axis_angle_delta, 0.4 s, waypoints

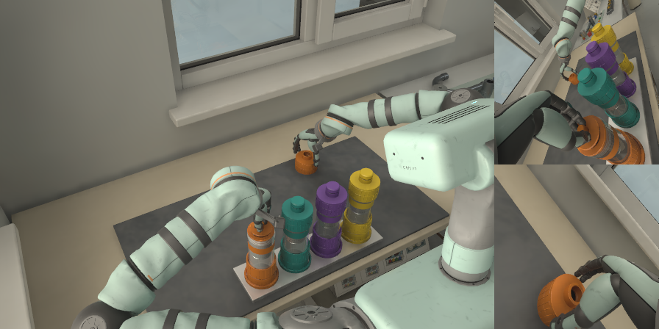R 668 -156 51, 0 0 -100, 98 18 0, 68, tips 13 -1 104, 18 80 105, 3 80 105. L 386 151 199, -1 -2 -100, -71 70 -1, 7, tips 13 -29 105, 17 -50 105, 4 -48 106. Base. Camera -157 447 886, 68 -34 -65, -46 -89 -3

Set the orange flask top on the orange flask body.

right position: 0.0 0.0 -0.8; gripper: 4.7; thumb: 0.0 0.7 0.0; index: 0.0 -0.5 0.0; middle: 0.0 -0.5 0.0
left position: 0.0 0.0 -0.6; gripper: 0.0; thumb: 0.0 -0.3 -0.1; index: 0.0 0.2 -0.1; middle: 0.0 0.2 -0.1
base: 0.0 0.0 0.0
